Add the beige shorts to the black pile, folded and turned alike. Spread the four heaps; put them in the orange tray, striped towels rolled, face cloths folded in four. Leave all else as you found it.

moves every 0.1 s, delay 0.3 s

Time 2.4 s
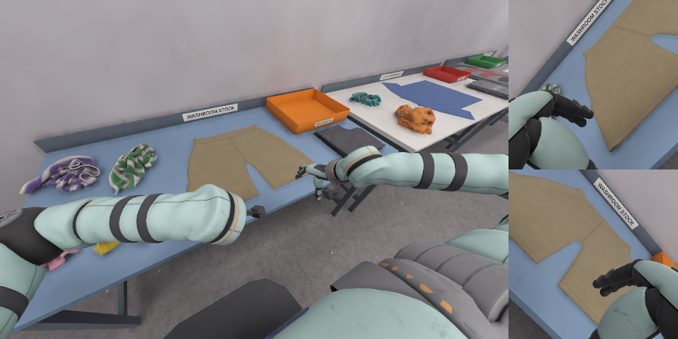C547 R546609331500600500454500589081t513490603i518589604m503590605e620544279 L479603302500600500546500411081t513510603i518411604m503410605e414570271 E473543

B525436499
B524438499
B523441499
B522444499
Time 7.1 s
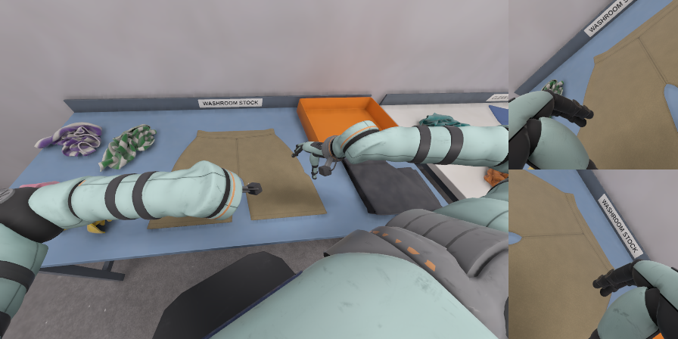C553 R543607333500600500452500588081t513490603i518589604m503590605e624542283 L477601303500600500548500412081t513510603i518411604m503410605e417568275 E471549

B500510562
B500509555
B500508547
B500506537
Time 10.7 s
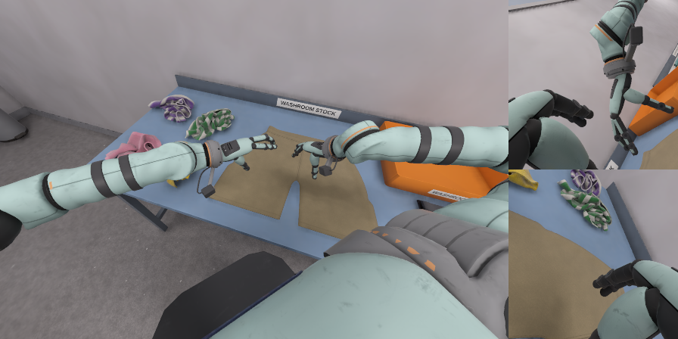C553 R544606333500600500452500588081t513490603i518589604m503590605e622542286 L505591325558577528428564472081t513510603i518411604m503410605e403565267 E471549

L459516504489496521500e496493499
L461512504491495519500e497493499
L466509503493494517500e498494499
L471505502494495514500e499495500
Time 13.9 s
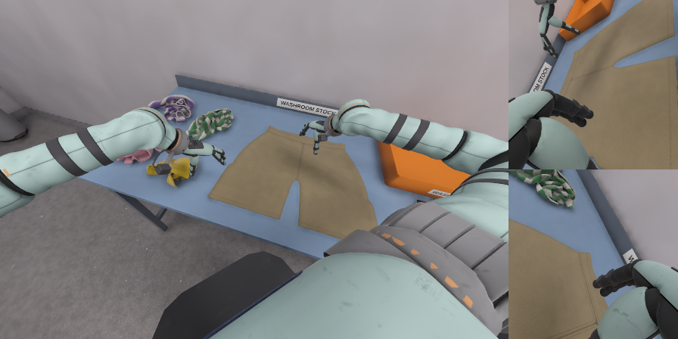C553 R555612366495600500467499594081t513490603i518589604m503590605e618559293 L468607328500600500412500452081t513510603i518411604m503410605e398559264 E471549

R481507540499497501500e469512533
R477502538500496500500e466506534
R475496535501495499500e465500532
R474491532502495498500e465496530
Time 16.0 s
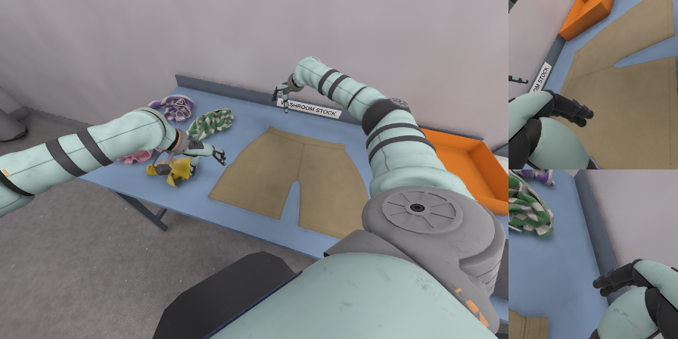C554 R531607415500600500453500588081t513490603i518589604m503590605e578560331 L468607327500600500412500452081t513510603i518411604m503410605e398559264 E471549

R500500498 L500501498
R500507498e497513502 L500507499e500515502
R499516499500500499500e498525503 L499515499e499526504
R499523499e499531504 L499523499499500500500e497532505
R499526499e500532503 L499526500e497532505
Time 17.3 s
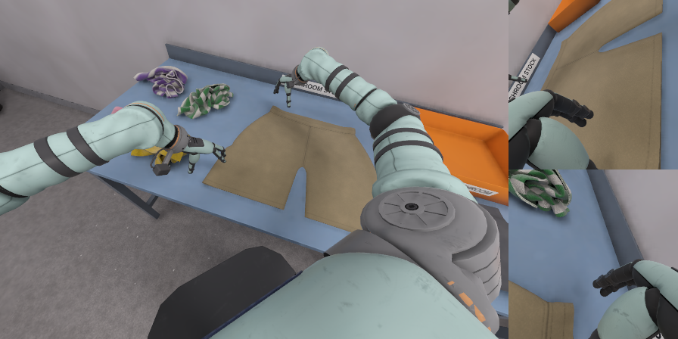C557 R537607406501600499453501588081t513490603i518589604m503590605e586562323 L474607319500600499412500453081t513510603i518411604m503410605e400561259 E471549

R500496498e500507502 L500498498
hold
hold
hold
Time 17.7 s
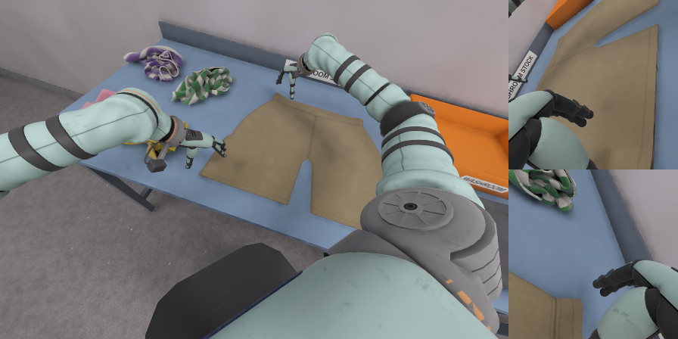C559 R540601401500600500454500589081t513490603i518589604m503590605e591561318 L476601314500600500412500453081t513510603i518411604m503410605e400560257 E472549

hold
R499502500t500505501i500495501m500494500 L499502500t500495501i500505501m500506500
R499503501t500511501i500489501m500489500 L500504499t500489501i500511501m500511500
R499504502i500488501m500488500 L501505499i500512501m500512500
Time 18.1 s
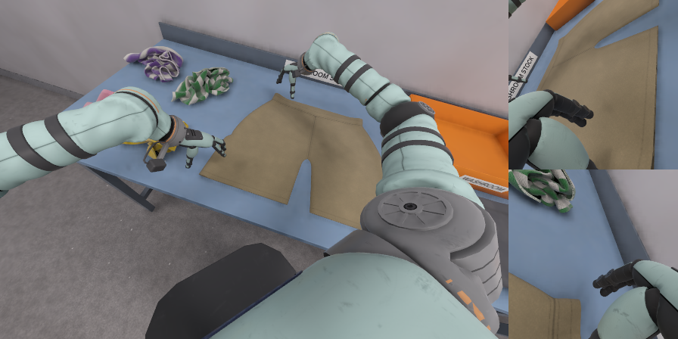C559 R540601402500600500454500589081t513490603i518589604m503590605e591562319 L476601314500600500412500453081t513510603i518411604m503410605e399560258 E471549

R499504502t500513500i500488500m500488500 L501505499t500487500i500512500m500512500
R499503502t500512500i500489500m500488500 L500505499t500488500i500511500m500512500
R499503502t500505500i500498500m500498500 L500505499t500495500i500502500m500502500
R499504502t501518498i500489499m500493499 L500505499t501482498i500511499m500507499
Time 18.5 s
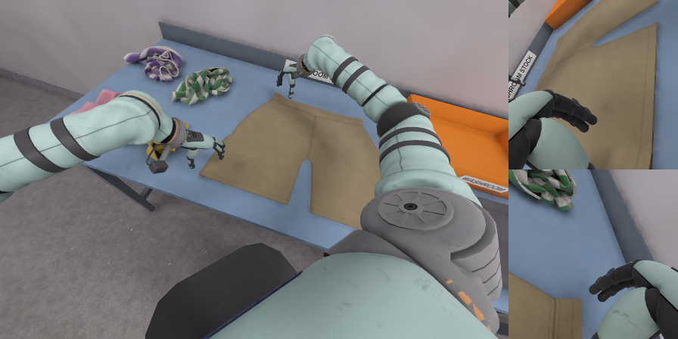C559 R540603403500600500453500589066t513500605i518578606m503579605e590563319 L477604314500600500412500453066t513500605i518422606m503421605e400561257 E471549

R498504502t500503500i500497500m500496500 L501504500t500497500i500503500m500504500
R499503502t500513499i500492499m500494499 L501504500t500487499i500509499m500506499
R499503502t500496500i500502500m500499500 L500505499t499504500i500499500m500501500
R499504502t500496500 L500505499501501500500
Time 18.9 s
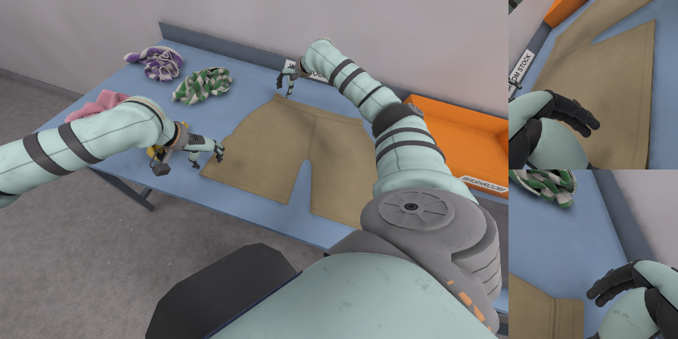C559 R539606404500600500453500588044t513513604i518568605m503571605e588564320 L477606314500600500412500453044t513487604i518432605m504429605e400563257 E471549

R499504502 L501504499
R499503502i500501500 L501504499i500498500
R499503502 L500505499
R499503500 L500504499
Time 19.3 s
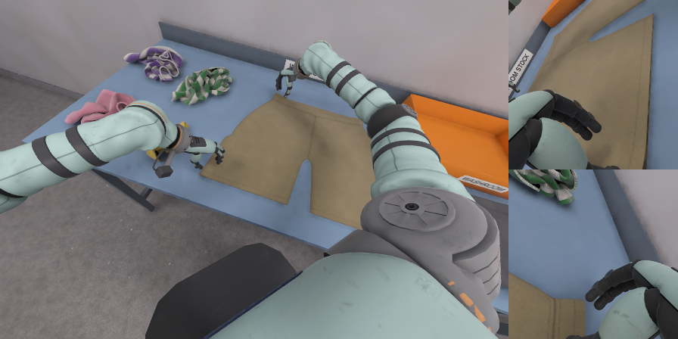C559 R539608406500600500453500589042t513513604i518567605m503568605e586565321 L477609315500600500411500454041t513487604i518434605m504432605e401564257 E471549

R499503499 L500503499
R500503498 L500503499
R500504498 L500503498
R500504499 L499503498
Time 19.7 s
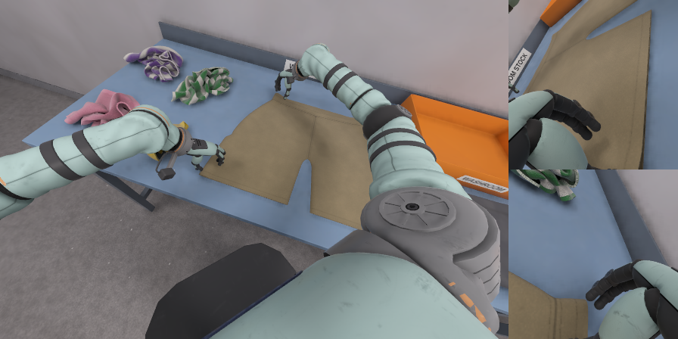C559 R539610407500600500453500589044t513511604i518568605m503568605e584567321 L478611315500600500411500454044t512488604i518432605m504432605e401566257 E471549

R500503498 L499503499
R499501498
hold
hold
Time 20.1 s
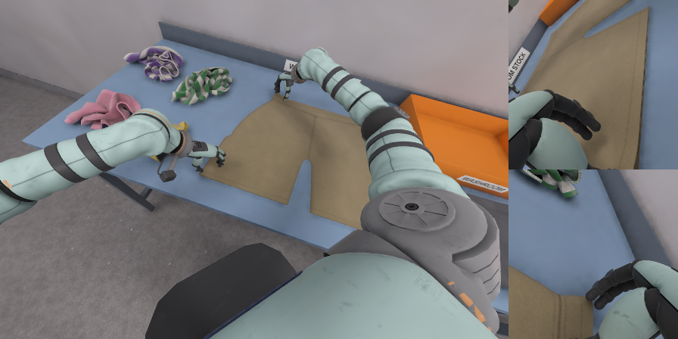C559 R539613407500600500453500589044t513511604i518568605m503568605e584568321 L477613315500600500411500454044t512488604i518432605m504432605e402567257 E471549

R500498498
hold
R500499498 L500500498
R501500497 L500501498
R501501496 L500501499
R501501496 L500501499
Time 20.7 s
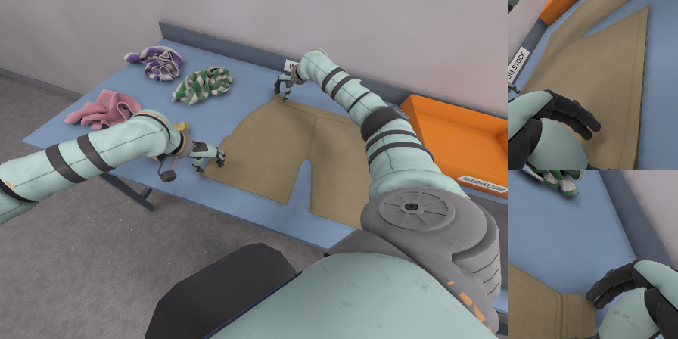C559 R539614407500600500453500589044t513511604i518568605m503568605e584568321 L477614315500600500411500454044t512488604i518432605m504432605e402568257 E471549

R501501496 L500501498499499500500
R501500497 L500500498
R501499498
L500499499
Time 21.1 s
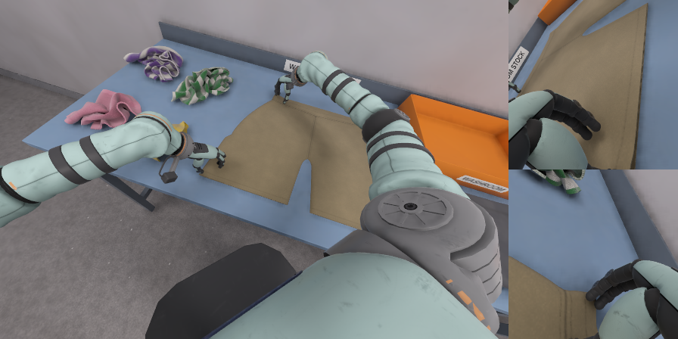C559 R539615406500600500453500589044t513511604i518568605m503568605e585569321 L478615315500600500411500454044t512488604i518432605m504432605e402568257 E471549

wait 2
R500499498 L500499498
L500500498
R499499498
hold
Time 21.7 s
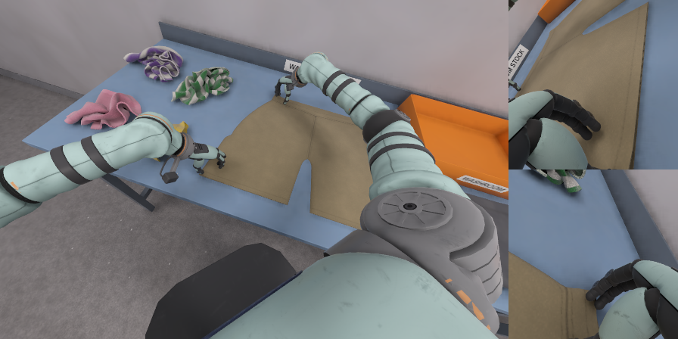C559 R540615406500600500453500589044t513511604i518568605m503568605e585569320 L478615315500600499412500453044t512488604i518432605m504432605e402569257 E471549

hold
hold
L500499499
R500499498 L500500499
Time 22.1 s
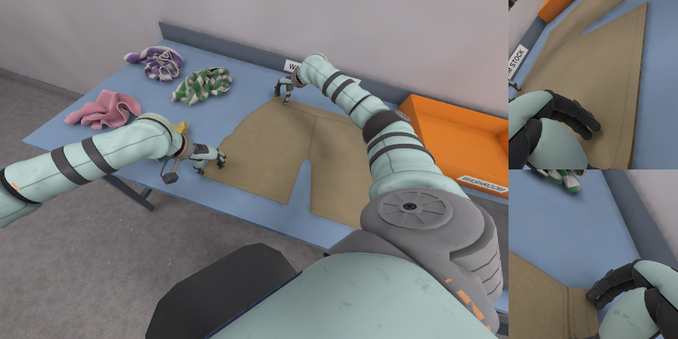C559 R540616406500600500453500589044t513511604i518568605m503568605e585569320 L478616315500600499412500453044t512488604i518432605m504432605e402569257 E471549

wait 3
R500499499 L499499498
L499500498
hold
R499498498
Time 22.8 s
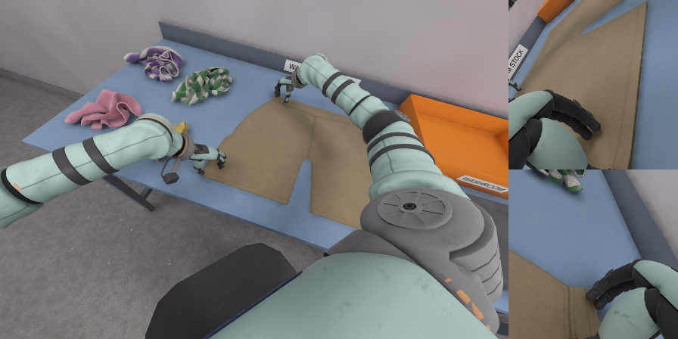C559 R540616406500600500453500589044t513511604i518568605m503568605e585569320 L478616315500600499412500453044t512488604i518432605m504432605e402569257 E471549

hold
L500498499
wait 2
R500499499 L500499499
L500500499
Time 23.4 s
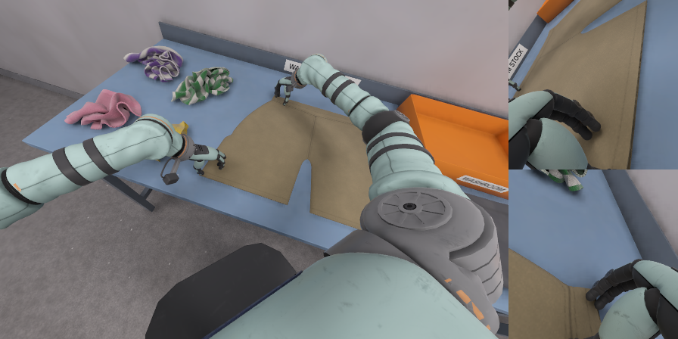C559 R540617406500600500453500589044t513511604i518568605m503568605e585569320 L478617315500600499412500453044t512488604i518432605m504432605e402569257 E471549

R500499498
hold
hold
hold
L499499498
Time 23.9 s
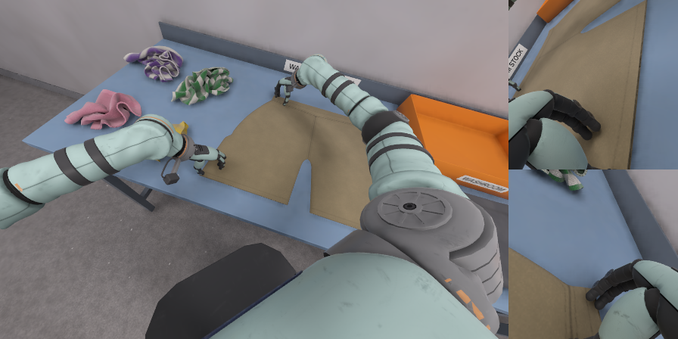C559 R540617406500600500453500589044t513511604i518568605m503568605e585570320 L478617315500600499412500453044t512488604i518432605m504432605e402570257 E471549

R499499499 L499500498
hold
L500499499
hold
hold
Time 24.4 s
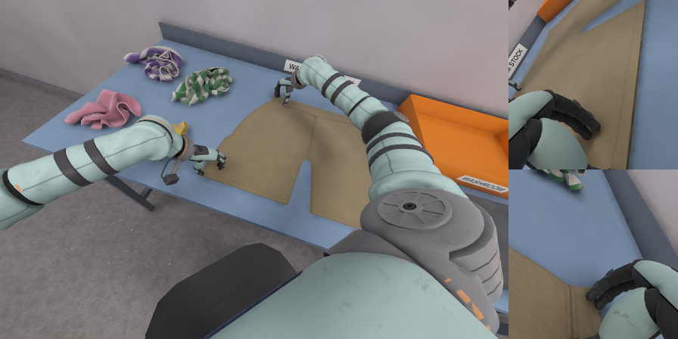C559 R540617406500600500453500589044t513511604i518568605m503568605e585570320 L478617315500600499412500453044t512488604i518432605m504432605e402570257 E471549

R500499498 L500499499
R500500498m500500501 L500500499
hold
Ri500500501
hold
Rm500499500
hold
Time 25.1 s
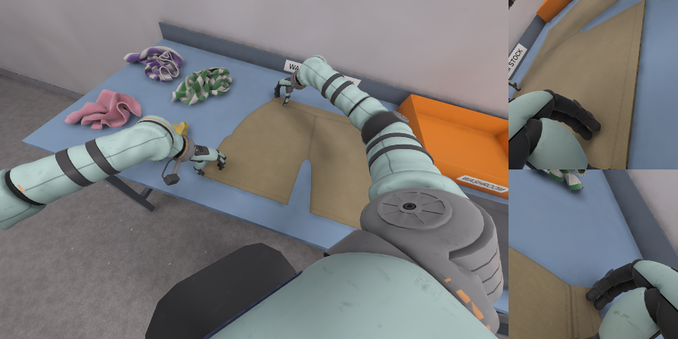C559 R540617406500600500454500589045t513511604i518568606m503568605e585570320 L478618315500600499412500453044t512489604i518432605m504432605e403570257 E471549

L500500499
hold
Ri500500499 L499500498t500500501m500500501
hold
L500500499t501501501
hold
Rt500503500i500497500m500497500 Lt501497500i500503500m500503500
Rt500505500i500495500m500495500 Lt500496500i500505500m500505500
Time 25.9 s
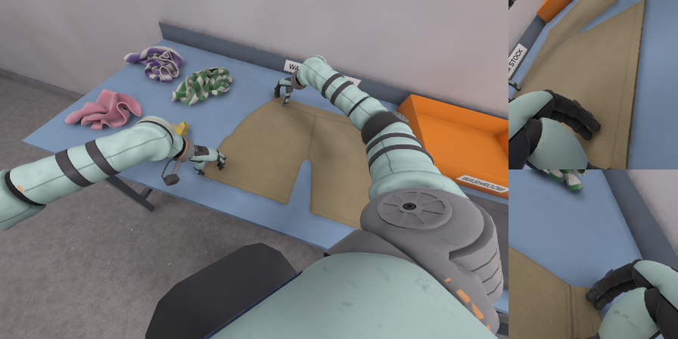C559 R540617406500600500453499589044t513511604i518568605m503567605e585570320 L478618315500600500412500453044t512489605i518432605m503432605e402570257 E471549

Lt500495500
Rt500505500i500495500m500495500 Lt500495500i500505500m500505500
Rt500504500i500496500m500495500 Lt500495500i500505500m500505500
Rt500504500i500496500m500495500 Lt500495500i500505500m500505500
Rt500504500i500496500m500495500 Lt500495500i500504500m500505500
Rt500504500i500496500m500495500 Lt500495500i500505500m500506500
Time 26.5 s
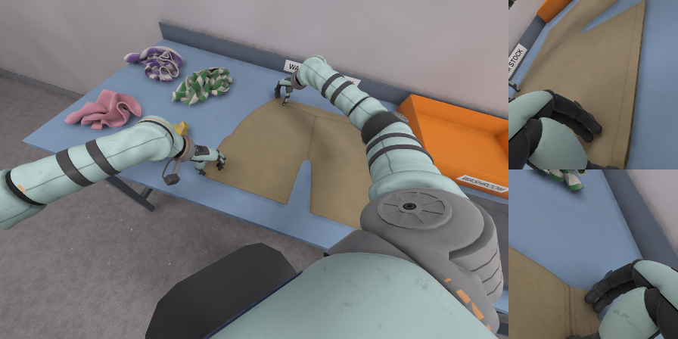C559 R540617406500600500453500589036t513515604i518563605m504563605e585570320 L478618315500600500412500453037t512486605i518437605m503436605e402570257 E471549

Rt500504500i500496500m500495500 Lt500494499i500505500
Rt500504500i500496500m500495500 Lt500494499i500505500m500506499
Rt500505500i500496500m500495500 Lt500494499i500505500m500506499
Ri500496500m500495500 Lt500496500i500505500m500506499
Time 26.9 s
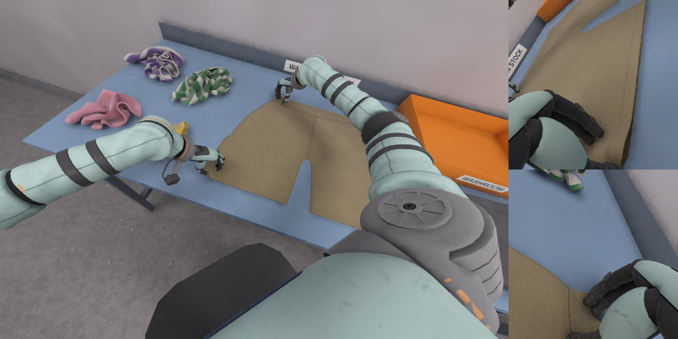C559 R540617406500600500453500589028t513518604i518559605m504557605e585570320 L478618315500600500412500453029t512482605i518442605m503439606e402570257 E471549

Rt499505500i500496500m500495500 Lt500497500i500505500m500506500
Rt499506500i500496500m500495500 Lt500497500i500506500m500505500
Rt499506500i500496500m500495500 Lt500496500i500507499m500505500
Rt499507499i500495500m500495500 Lm500505500
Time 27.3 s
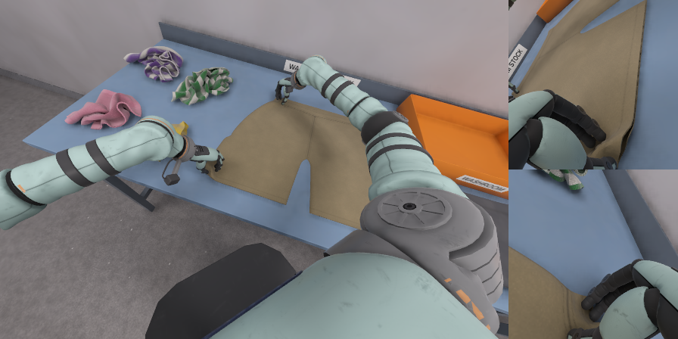C559 R539617406500600500453500589020t513521605i517555605m504552605e585570320 L478618315500600500412500453018t512476604i518447606m503444605e402570257 E471549

Rt499508499i500495500m500495500 Lt500496500i500502499m500505500
Rt499509499i500495500m500495500 Lt500496500m500505500
Ri500495500m500495500 Lt500496500m500506500
Rt500507500i500495500m500494500 Lt500495500m500506500
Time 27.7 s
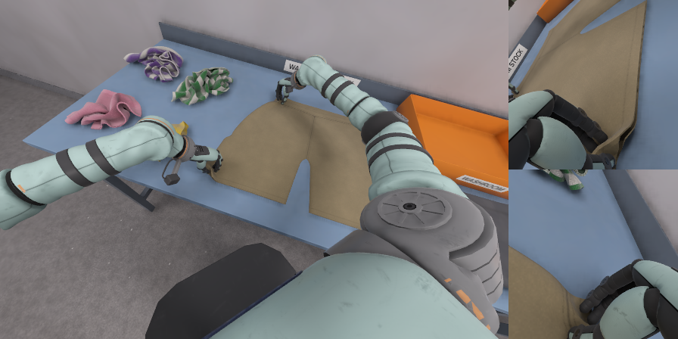C559 R539617406500600500453500589013t513524605i517550605m504547605e585570321 L478618315500600500412500453010t512472604i518450606m503450605e402570257 E471549

Rt500502499i500494499 Lt500495500m500501499
Ri500494499 Lt500495500
Ri500494499 Lt500494500
Rt501521493i499491496m500494496 Lt500494500
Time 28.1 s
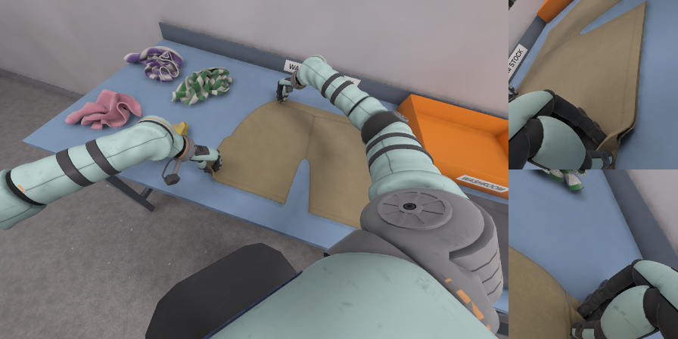C559 R539617406500600500453500589004t513528606i518545606m504542606e585570321 L478618315500600500412500453004t513469605i518451605m503453606e402570257 E471549

Rt503535485i498483491m501490493 Lt500493499
Rt506544475i497478485m502486490 Lt501484494i499510497m501506498
Rt506543475m502486491 Lt503469484i499521491m501513494
Lt506460474i498528485m501517492
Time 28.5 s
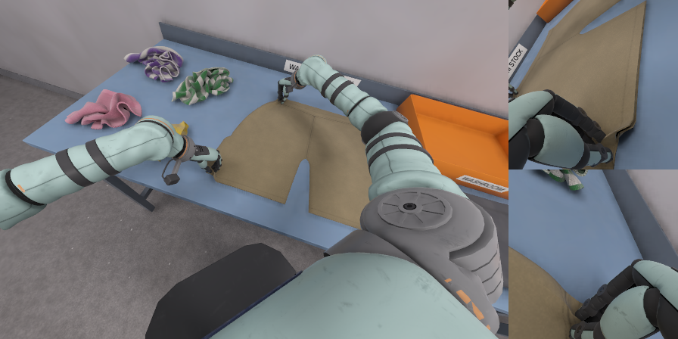C559 R540617406500600500453500589001t513526605i518540605m503540606e585570321 L478618315500600500412500453002t513465606i518450606m503452606e403570257 E471549

Ri497477486
Ri497477486 Li499527486
hold
hold
hold
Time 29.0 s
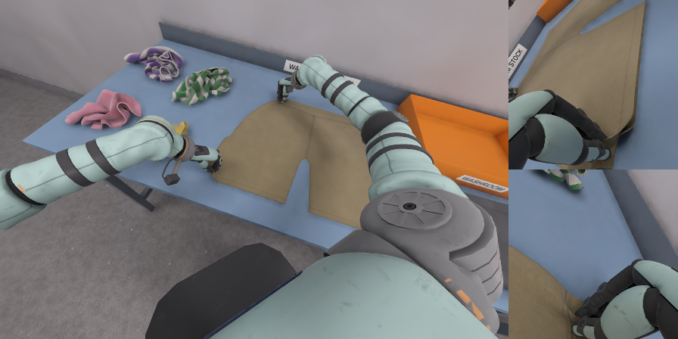C559 R540617406500600500453500589000t514530605i518541605m503540606e585570321 L478618315500600500412500453000t513463605i518452605m504453606e402570257 E471549

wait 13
R500496499 L500496498
R500492498 L500491498
R501489498 L501488498
R501487498 L502487498
R501487498 L502486498
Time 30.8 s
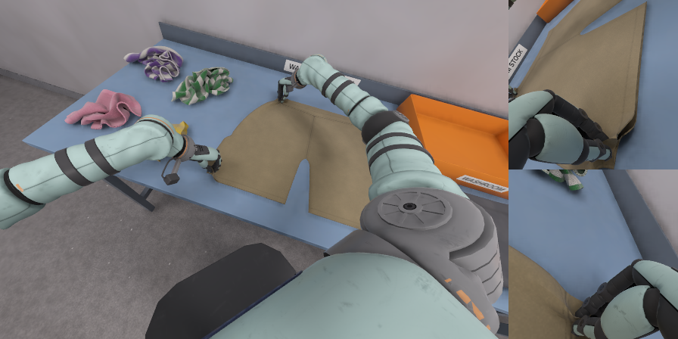C559 R540616406500600500453500589000t513530605i518541605m504540606e585570320 L478617315500600499412500453000t513464605i518452606m504454606e402570257 E471549

R501488498 L501487498
R501488498 L501487498
R501488499 L501487498
R501488499 L501488498
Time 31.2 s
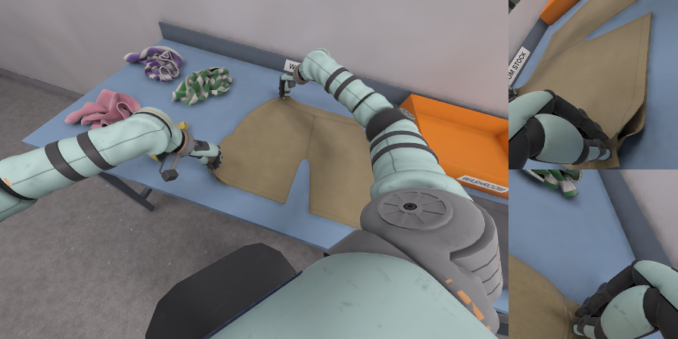C559 R540612406500600500453500589000t513530605i518541605m504540606e586567320 L479611315500600499412500453000t513464605i518452606m504454606e402567258 E471549

R500489498 L501488498
R500492498 L501492498
hold
hold
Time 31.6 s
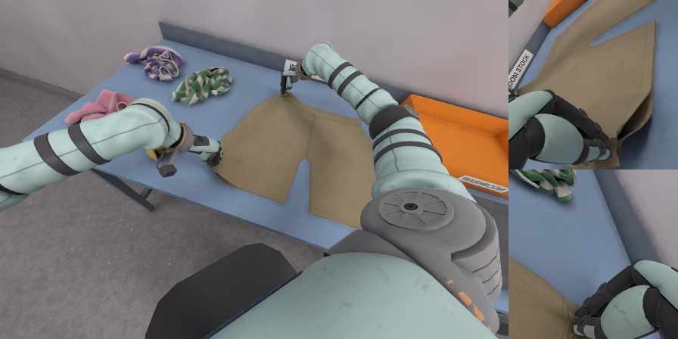C559 R541608405500600500454500589000t513530605i518541605m504540606e587565320 L479606314500600499412500453000t513464605i518452606m504454606e402563258 E471549

hold
R502494498 L504490497
R504489496 L509480496
R506487495 L512477496
R506488496 L512478495
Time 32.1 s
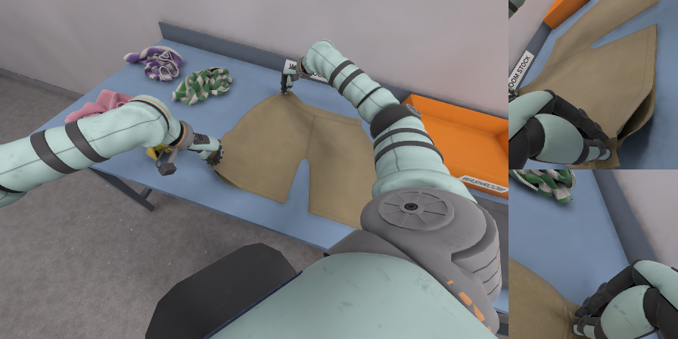C559 R541607405500600500453500589000t513530605i518541605m504540606e587565320 L480605314500600499412500453000t513464605i518452606m504454606e402562259 E471549

R505489496 L511477495
R505488496 L511477496
R505488496 L511478496
R506489496 L512478495
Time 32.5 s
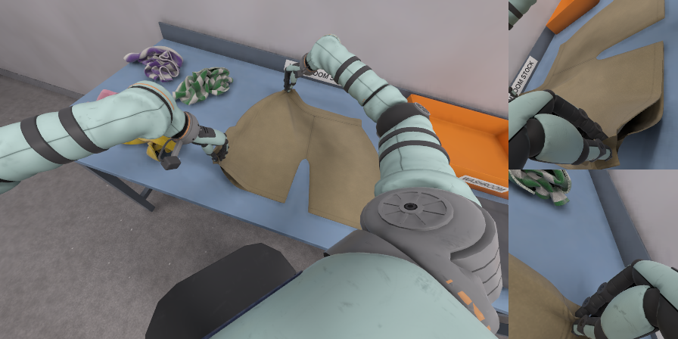C559 R543603404500600500453500589000t513530605i518541605m504540606e590563319 L484597313500600500412500453000t513464605i518452606m504454606e404556261 E471549

R508490496500500501500 L515481494500502501500
R509491495501499503500 L517485493501503502500
R509492495501500504500 L519486493501503503500
R509493495501500505500 L519486493501503503500
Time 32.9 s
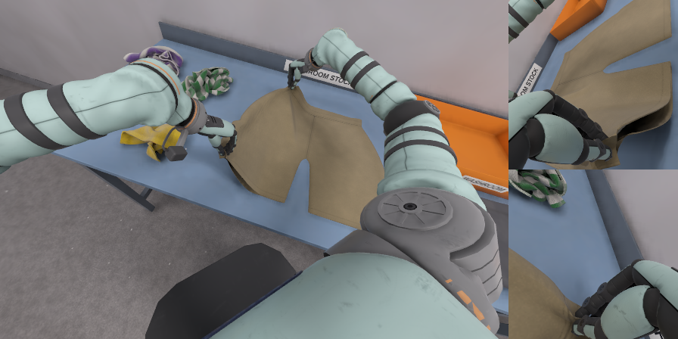C559 R545599403500600500454500589000t513530605i518541605m504540605e592560318 L489589312500600499412500453000t513464605i518452606m504454606e406549264 E471549

R510492495502500505500 L518486493501502502500
R509492495502500504500 L518486492501502502500
R509493495501500504500 L519486492501503502500
R509493495501500504500 L517487493501503502500
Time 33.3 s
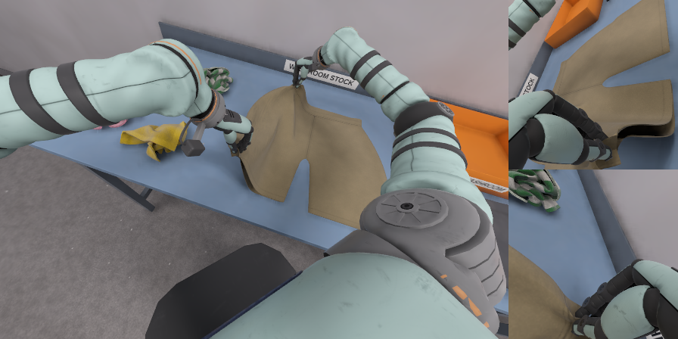C559 R550596402494600501453496588000t513530605i518541605m504540605e597559315 L498581309496600501410496457000t514464605i518452606m504454606e413543268 E471549

R505495496 L510491495
hold
hold
hold
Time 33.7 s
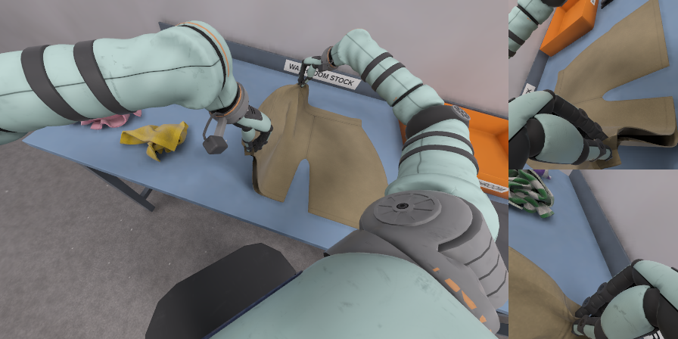C559 R553593400488599504454491588000t513530605i518541605m504539605e601558312 L506576307492600502408494461000t514464605i518452606m504454606e420537271 E471549

hold
hold
R501497498 B498498500
B492492500
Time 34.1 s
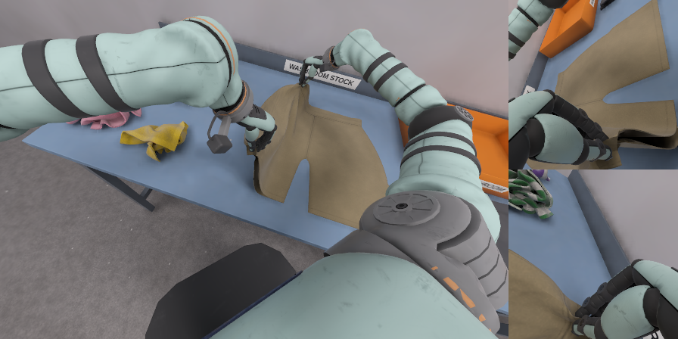C559 R554593400487599504454491588000t513530605i518541605m504539605e602557312 L507575307492600502408494461000t514464605i518452606m504454606e420537271 E471549

L501498498500500501500 B483483500
L504498497 B473473500
B466465500
B461461500
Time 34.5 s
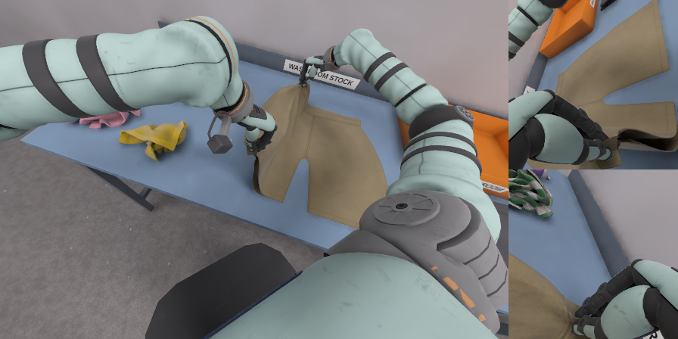C559 R555593400488599503454491588000t513530605i518541605m504539605e603557311 L507575306493600502408494461000t514464605i518452606m504454606e422536271 E472549

R501499500500500501500 B459459500
B461460500
B465465500
B471472500
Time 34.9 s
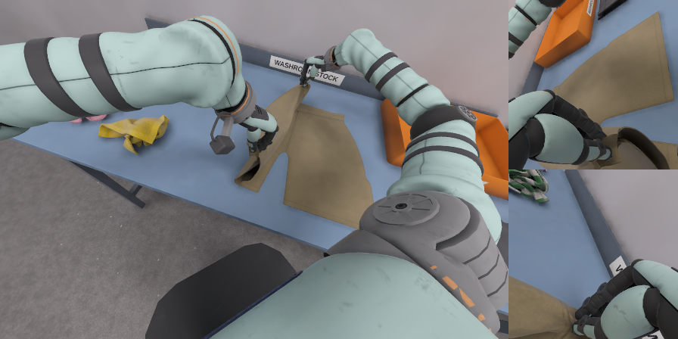C559 R554593400487599504454491588000t514531605i518541605m504539605e602557311 L507575306491600502408493461000t514464605i518452606m504454606e421536271 E472549

B480480500
B490490500
hold
hold
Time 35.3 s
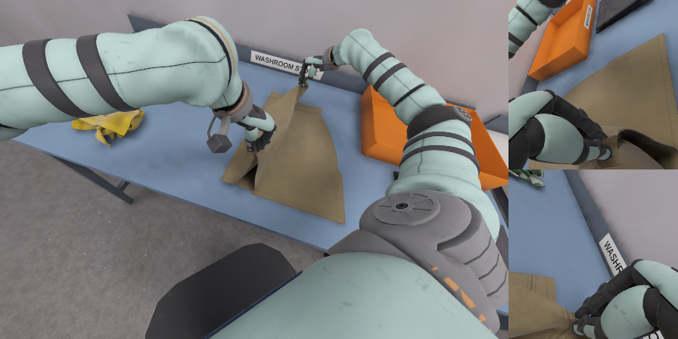C559 R553593400486599503454491588000t514531605i518541605m504539605e600558312 L506576307491600502408493461000t514464605i518452606m504454606e419537271 E471549

hold
R503497497
hold
hold
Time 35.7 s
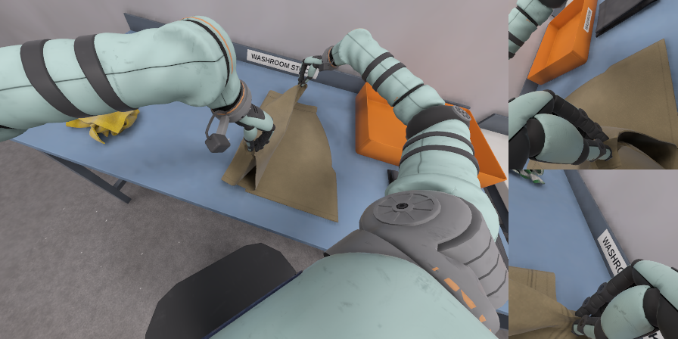C559 R553593400487599503454491588000t514531605i518541605m504539605e601558312 L506576307492600502408493461000t514464605i518452606m504454606e420537271 E471549

hold
hold
hold
hold
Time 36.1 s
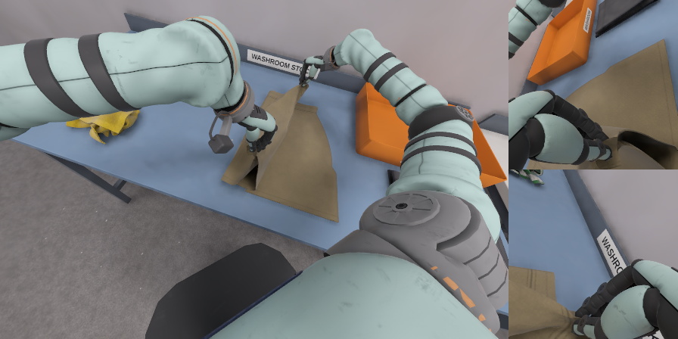C559 R554593400487599504454491588000t514531605i518541605m504539605e601557312 L507575307491600502408493461000t514464605i518452606m504454606e420536271 E471549

hold
hold
hold
hold
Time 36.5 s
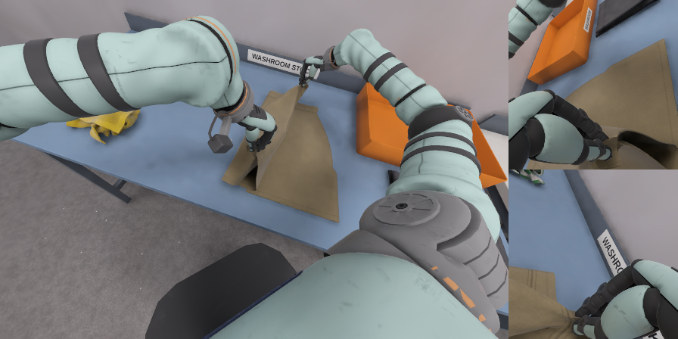C559 R554593400487599503454491588000t514531605i518541605m504539605e602557312 L507575307491600502408493461000t514464605i518452606m504454606e421536271 E471549

R498498499 B499499500
R497498499 B498498500
R497498499 B498498500
R496497500 B497497500
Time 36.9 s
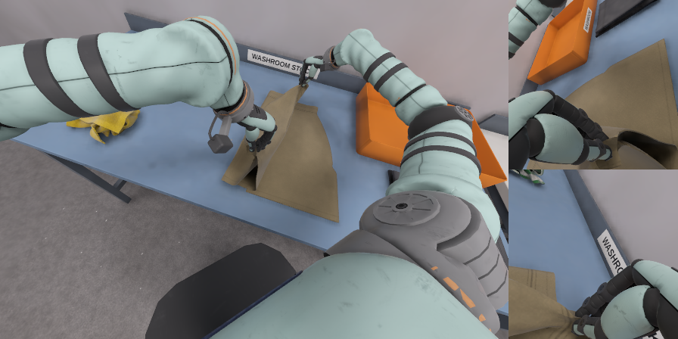C559 R554593400487599503454491588000t514531605i518541605m504539605e602557312 L507575307491600502408493461000t514464605i518452606m504454606e421536271 E471549

R493497500 B495496500
R492498500 B494495500
R492498501 B494493500
R490497502 B493492500
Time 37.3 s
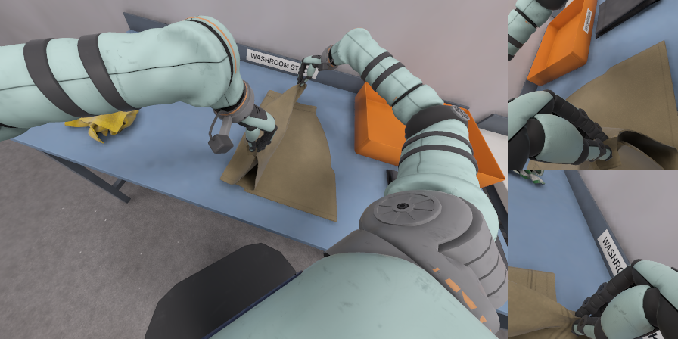C559 R552593401487599503454491588000t514531605i518541605m504539605e600558313 L507575307491600502408493461000t514464605i518452606m504454606e421536271 E471549

R489498503 B492492499
R488498502 B491492499
R487497501 B491491500
R486497502 B490490500
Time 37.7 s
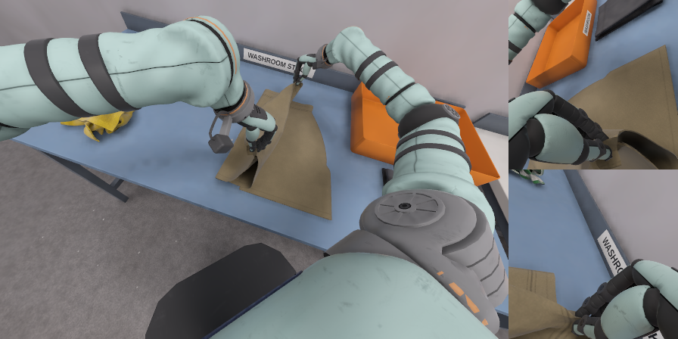C559 R548593402487599503454491588000t514531605i518541605m504539605e597559315 L507576307491600502408493461000t514464605i518452606m504454606e420536271 E471549

R486498503 B489490500
R485498503 B489490500
R484497503 B489489500
R484498504 B488489500
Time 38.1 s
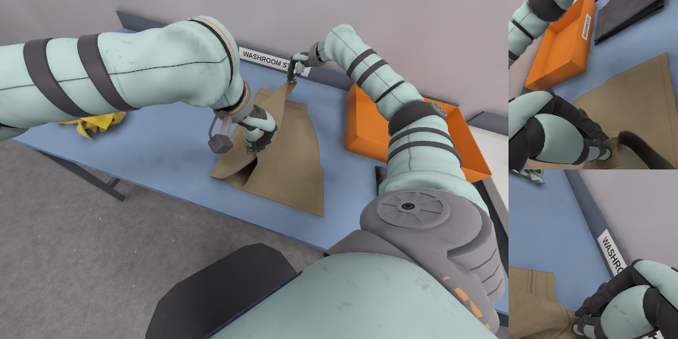C559 R542593404487599503454491588000t514531605i518541605m504539605e594560317 L507575307491600502408493461000t514464605i518452606m504454606e420536271 E471549

R484498504 B488489499
R484497503 B489488499
R484498503 B489488500
R484498504 B488489500
